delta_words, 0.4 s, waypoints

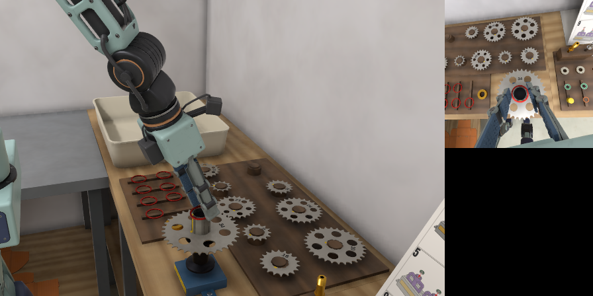R -23 399 663, 33 92 20, 55 -1 -84, 40. Base. Camera 574, 1 41 91, 100 -3 0

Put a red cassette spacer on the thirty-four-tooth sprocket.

R right 2 down 8 tipnear 3 tipleft 4 close 5 B500500500
